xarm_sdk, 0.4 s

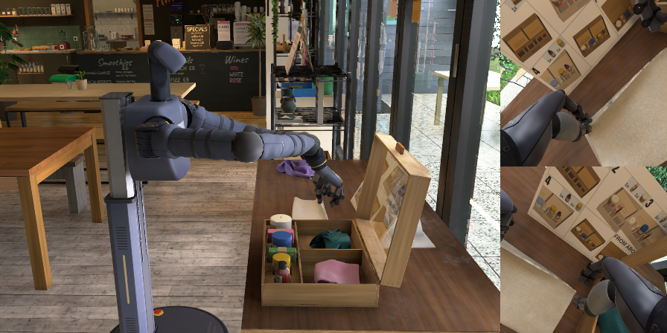R 636 -93 101, -19 0 -98, 98 4 -19, 27, tips 15 26 124, 24 68 125, 6 68 125, -10 40 66, -21 39 59. L 634 124 49, -16 2 -99, -97 15 16, 0, tips 15 -37 125, 23 -48 125, 8 -50 126, -10 -41 57, -22 -41 52. Base. Camera 472 -1739 743, -6 95 -30, 100 6 -2
right.set_servo_cartesian([636.4, -92.6, 101.4, -169.0, -0.3, 92.5])
right.set_gripper_position(238)
right.move_thumb(15.3, 25.7, 124.4)
right.move_index(24.0, 67.6, 125.3)
right.move_middle(6.1, 67.5, 125.0)
right.move_ring(-10.1, 40.0, 66.0)
right.move_little(-21.2, 38.6, 59.2)
left.set_servo_cartesian([633.9, 124.4, 48.9, 170.5, -0.1, -98.9])
left.set_gripper_position(0)
left.move_thumb(14.5, -37.3, 125.4)
left.move_index(22.9, -48.3, 125.0)
left.move_middle(8.3, -49.8, 125.8)
left.move_ring(-9.7, -40.6, 56.9)
left.move_little(-21.6, -40.6, 51.8)
base.move(0.0, 0.0, 0.0)

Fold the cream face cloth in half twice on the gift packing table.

right.set_servo_cartesian([636.3, -92.6, 101.5, -169.0, -0.3, 92.5])
right.set_gripper_position(237)
right.move_thumb(15.3, 25.8, 124.4)
right.move_index(24.0, 68.0, 125.3)
right.move_middle(6.3, 68.3, 124.7)
right.move_ring(-10.2, 39.9, 66.0)
right.move_little(-20.9, 38.6, 59.2)
left.set_servo_cartesian([609.6, 126.1, 73.7, 170.0, 0.1, -98.0])
left.move_thumb(17.8, -61.5, 115.7)
left.move_index(19.9, -37.1, 120.7)
left.move_middle(5.4, -39.3, 120.2)
left.move_ring(-9.7, -42.6, 55.9)
left.move_little(-21.4, -41.3, 51.4)
